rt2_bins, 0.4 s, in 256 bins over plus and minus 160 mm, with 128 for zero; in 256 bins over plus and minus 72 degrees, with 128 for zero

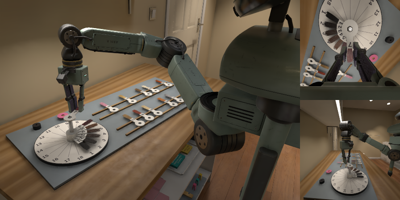R 707 100 126, -3 6 -100, 93 36 -1, 17. Base. Camera 120 564 518, 46 -76 -45, -85 -53 3

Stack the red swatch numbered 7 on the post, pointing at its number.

0 128 128 113 128 128 128 230 128 128 128
